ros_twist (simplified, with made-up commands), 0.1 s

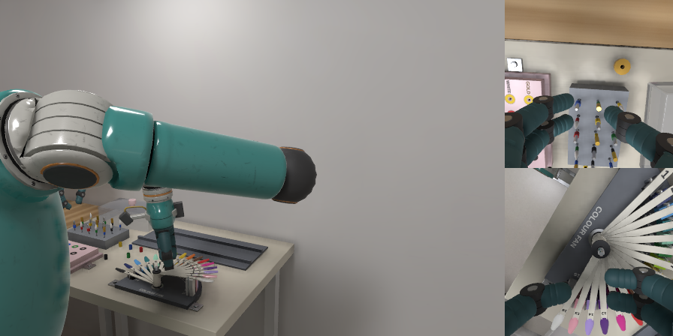R 310 -212 71, 2 -11 -99, 87 49 -3, 28, tips 0 -24 129, 12 21 130, -12 23 131. L 517 197 107, -1 1 -100, 99 -16 -1, 29, tips 0 24 146, 12 -22 147, -12 -22 147. Base. Camera -401 -586 474, 94 25 -23, 26 -96 1

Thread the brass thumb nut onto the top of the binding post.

right_twist: {linear: {x: 0.025, y: -0.274, z: 0.072}, angular: {x: 0.07, y: 0.06, z: 1.30}}
right_gripper: {position: 0.030}
right_thumb: {thumb_x: 0.000, thumb_y: 0.000, thumb_z: 0.000}
right_index: {index_x: 0.000, index_y: 0.000, index_z: 0.000}
right_middle: {middle_x: 0.000, middle_y: 0.000, middle_z: 0.000}
left_twist: {linear: {x: 0.126, y: 0.076, z: -0.095}, angular: {x: 0.00, y: 0.00, z: 0.00}}
left_gripper: {position: 0.029}
left_thumb: {thumb_x: 0.000, thumb_y: 0.000, thumb_z: 0.000}
left_index: {index_x: 0.000, index_y: 0.000, index_z: 0.000}
left_middle: {middle_x: 0.000, middle_y: 0.000, middle_z: 0.000}
cmd_vel: {linear: {x: 0.000, y: 0.000}, angular: {z: 0.00}}
